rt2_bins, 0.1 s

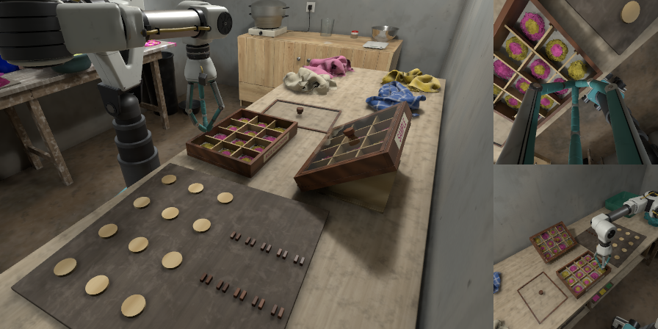R 416 -111 79, 0 0 -100, -100 -10 0, 0, tips 0 -7 199, 5 2 200, -5 2 199. Base. Camera 836 -779 472, -33 76 -56, 92 39 -1

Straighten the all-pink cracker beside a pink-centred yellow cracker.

0 140 130 127 128 128 128 255 128 128 128 128 128 128 128 128 128 128 128 128
